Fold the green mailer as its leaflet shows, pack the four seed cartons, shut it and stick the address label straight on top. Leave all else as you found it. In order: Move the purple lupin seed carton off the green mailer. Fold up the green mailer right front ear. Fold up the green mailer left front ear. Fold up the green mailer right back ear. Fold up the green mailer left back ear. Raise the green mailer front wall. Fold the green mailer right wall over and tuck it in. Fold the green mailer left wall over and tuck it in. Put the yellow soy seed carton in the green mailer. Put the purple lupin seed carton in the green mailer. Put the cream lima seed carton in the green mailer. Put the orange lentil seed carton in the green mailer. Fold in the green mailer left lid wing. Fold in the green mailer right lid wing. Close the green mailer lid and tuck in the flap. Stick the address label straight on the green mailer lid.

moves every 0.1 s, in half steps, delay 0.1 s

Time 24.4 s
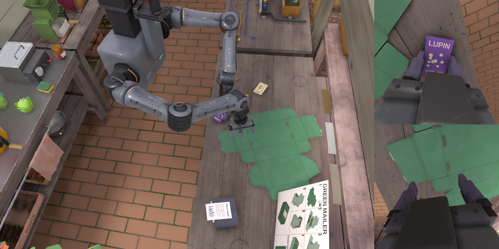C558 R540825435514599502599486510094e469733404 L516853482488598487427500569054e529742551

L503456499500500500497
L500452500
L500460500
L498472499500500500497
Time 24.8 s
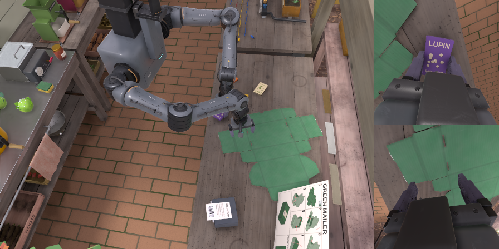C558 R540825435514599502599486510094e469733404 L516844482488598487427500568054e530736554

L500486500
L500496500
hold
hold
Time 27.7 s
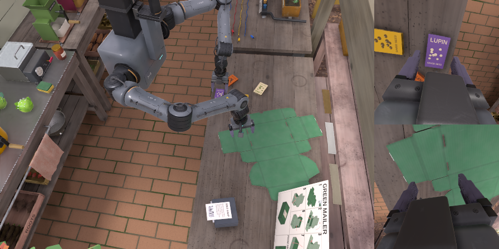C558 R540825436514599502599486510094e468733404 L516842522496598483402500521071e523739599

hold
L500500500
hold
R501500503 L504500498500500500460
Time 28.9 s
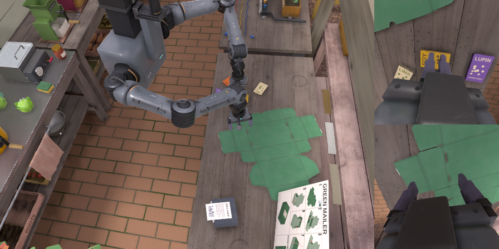C558 R539828448513599501599487510094e472734409 L547839505511596475405517527006e527736588

R496510544 L612492441491508482500e514504449
R497508547 L613492442491508482500e512508445
R497510547 L612492444491508482500e508512442
R496510544 L610492443491506482500
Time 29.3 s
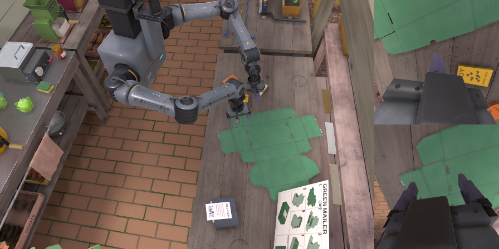C558 R539830459514599501599486510094e475736414 L573837492521592468411532532000e530737577

R496510541 L606492445493506483500
R497508537499500497500 L595494451494506484500
R498506530 L571496464495506487500
R498504520 L546498476496504492500
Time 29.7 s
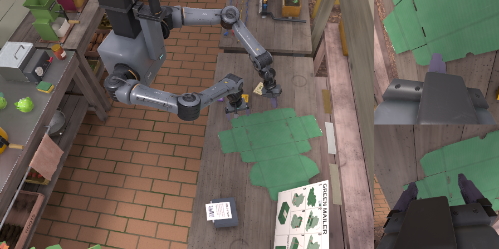C558 R538832467515599501598485510094e477738419 L595835481530587462417544534000e530742562

L522500489498500496500
hold
hold
hold
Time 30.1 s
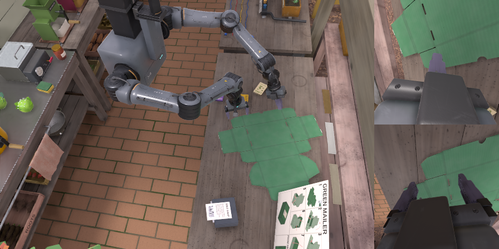C558 R538832469515599501598485510094e477739421 L599835479532586460418547534000e530744557

hold
R500500500
R500512500501500503500 L502512501
R503530499499502504500 L502534501
R504550498500504507500 L499552502e494526484
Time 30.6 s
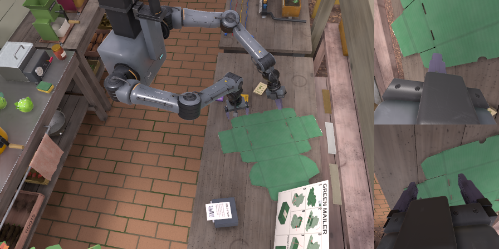C558 R538833469514599501599486510094e478739421 L599836479532586460418547534000e530745557

R506566499499506509500 L499562502498500499500
R506570499499506509500 L502558501
R506560502500504507500 L500548500
R507542500 L499534497
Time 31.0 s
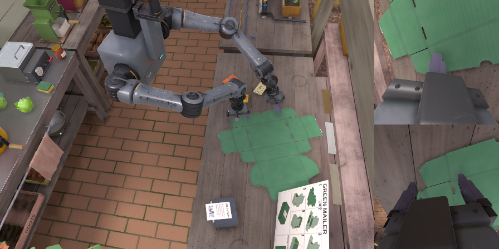C558 R539847469508600500600492506094e479748429 L599849479533586460419547534000e528752553

R510524500 L500526500
R512512501500500500500 L500522500
R515504503 L499522502
R516502501 L499522502
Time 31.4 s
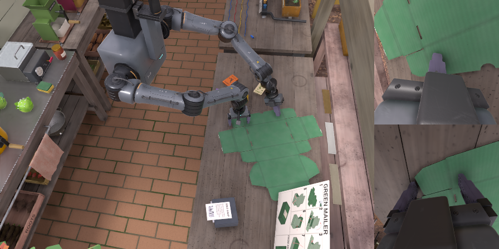C558 R541853469506600501600494506094e480752435 L599852479533585459419548534000e527756551

R516500501
R519498501502500497500
R519496501505500496500
R519494501512500496500
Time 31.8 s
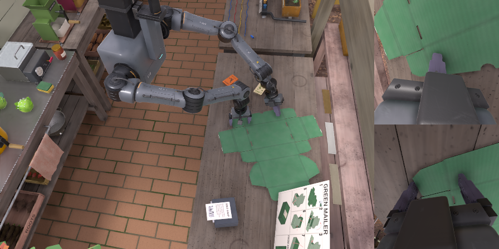C558 R542854469503600501600497506094e480753439 L599852479533585460419548534000e527756551

R512494501519498496500
R507494500524496497500
R509494501527492497500
R508494503523488499500
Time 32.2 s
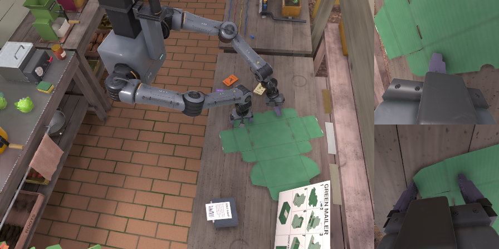C558 R544853470502599514600497508094e479754434 L601852479534585459419549533000e527756551

R507492505516484499500
R505490503508484496500
R504484501503488495500
R508476498501494496500
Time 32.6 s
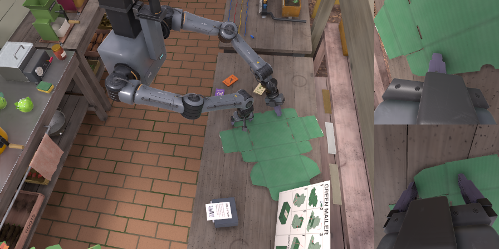C558 R544852471500596527598495518094e479754431 L601852479535585459419549533000e527756551

R512466496498502492500
R521462495497510486500
R529462496497512483500
R542466500496510481500
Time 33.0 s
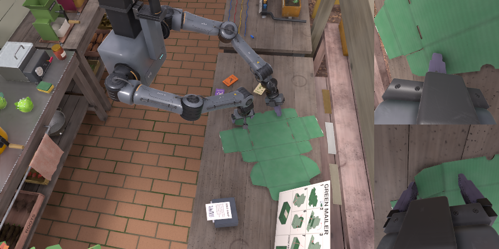C558 R545846471504596526598491517094e478751427 L601852479535585459419549533000e527756551

R553474505496508478500
R555486509495508475500
R556496510497506473500e503500507
R553508508495504475500e503506514
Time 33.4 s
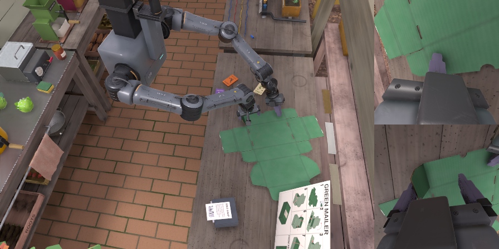C558 R556840472521595522597477511094e478749426 L601852479534585459419549533000e527756551

R546520508496504478500
R536528508495502482500
R523532506495500489500
R512528504496500495500
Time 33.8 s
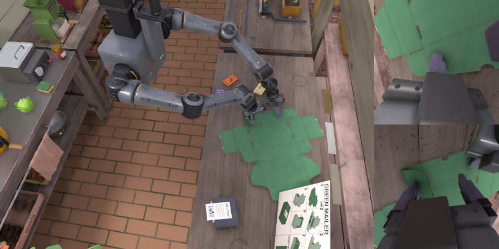C558 R567843473536591518592462509094e479752431 L601852479534585459419549533000e527756551

R503520502496500499500
R494506501495500504500
R486492500495500511500
R471486497492498519500
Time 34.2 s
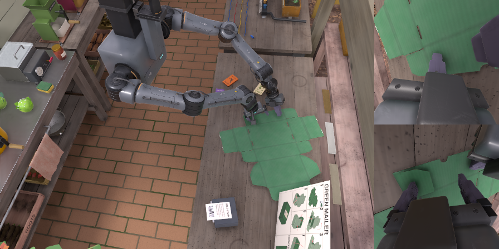C558 R569847474537592515592462511094e480754436 L601852479534585459419549533000e527756551

R457484495489498526500
R444490493487498532460
R435498492486500534460
R435502492487500530460
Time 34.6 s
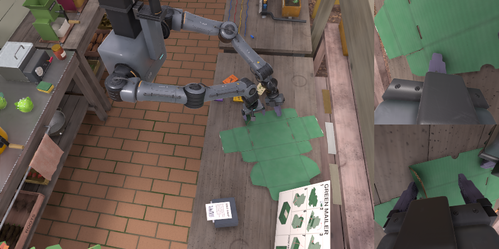C558 R561844473519598508597480515094e482750445 L601852479534585459419549533000e527756551

R444504493488498524500
R460504494493500517460
R477504498497500508460
R488504499499500504460
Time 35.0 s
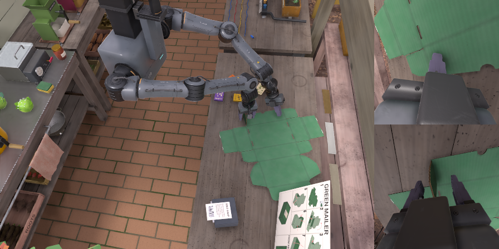C558 R550844471501600501599499516056e482750453 L601852479534585459419549533000e527756551

R494502498501500503460
R496502502500500500460
hold
hold
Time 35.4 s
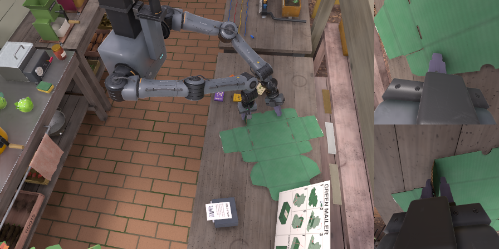C558 R550844471499600500599500516011e482751454 L601852479534585459419549533000e527756551

hold
hold
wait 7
R493502500
R490502500
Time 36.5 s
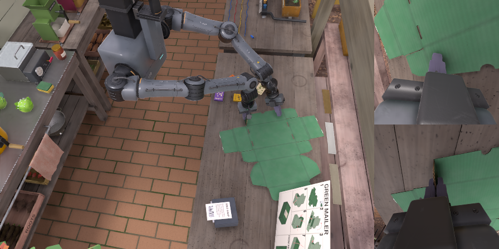C558 R550844471500600500599500515006e482750454 L601852479534585459419549533000e527756551

hold
hold
hold
L487508501
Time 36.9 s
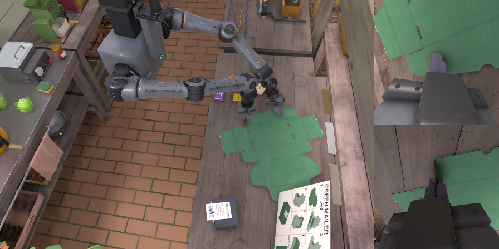C558 R549844471500600500599500515006e482750452 L601852479534585459419549533000e527756551

L487490501
L489468502
L494452501
L502464501
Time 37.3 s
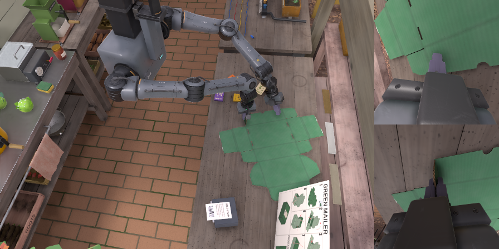C558 R548844471500600500599500515006e482750452 L599848479533585460419548534000e528753553

Re497518515
R499502502e495524521
Re496518519 L500500500
Re496514519
